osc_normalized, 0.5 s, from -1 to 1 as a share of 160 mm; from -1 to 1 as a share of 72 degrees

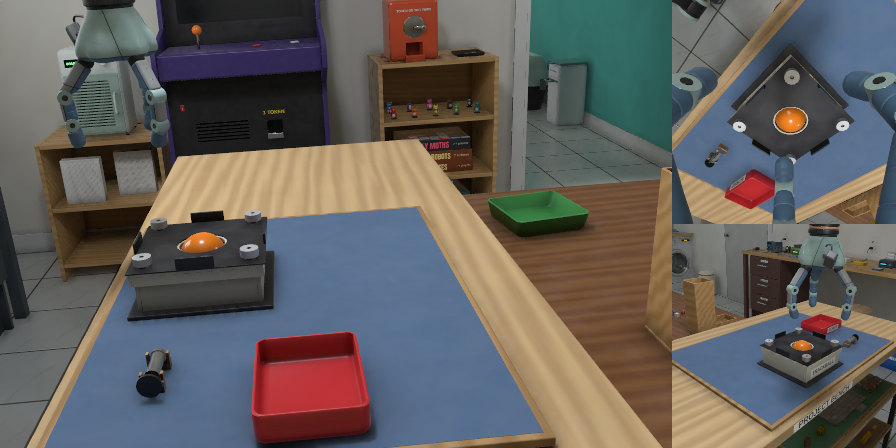R 374 96 203, 0 1 -100, 97 26 0, 101, tips 0 -62 147, 49 28 147, -49 28 147. Base. Camera 583 -799 388, 4 94 -35, 100 -7 -6

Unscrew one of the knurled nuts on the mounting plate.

[0.286, -0.249, -0.117, 0.002, -0.001, -0.763, 0.11, 0.000, 0.086, 0.000, -0.097, -0.055, 0.000, 0.097, -0.055, 0.000, 0.000, 0.000, 0.000]
